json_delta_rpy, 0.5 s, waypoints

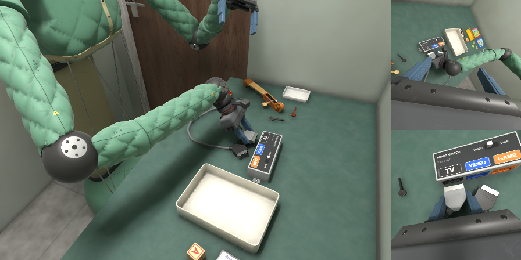R 738 29 33, 60 3 -80, 6 -100 1, 46. L 643 136 382, 30 -72 -63, -62 -65 44, 110. Camera 948 -656 725, -39 62 -68, 88 48 -7

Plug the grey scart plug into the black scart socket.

{"right": {"position": {"x": 1.9, "y": 0.6, "z": -0.3}, "rotation": {"roll": 0.1, "pitch": 0.0, "yaw": 0.1}, "grip": 0.33}, "left": {"position": {"x": 0.0, "y": 0.5, "z": 0.0}, "rotation": {"roll": 0.1, "pitch": 0.0, "yaw": 0.0}}}
